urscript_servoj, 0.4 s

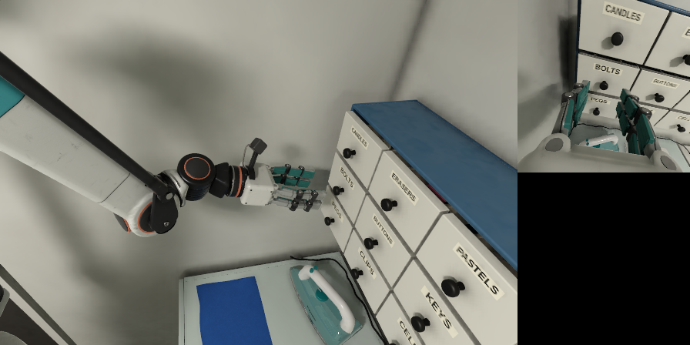R joints -34 28 153 -64 37 69, 665 265 1373, 96 0 -26, 0 -100 0, 60. Torso joints 402. Camera 444 -166 1798, 18 75 -63, 98 -21 4
servoj([-0.5928, 0.4825, 2.6676, -1.1183, 0.6403, 1.1986])
rq_move(129)
set_torso([0.402])

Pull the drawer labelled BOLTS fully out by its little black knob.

servoj([-0.5739, 0.5150, 2.6626, -1.1182, 0.6209, 1.1924])
rq_move(148)
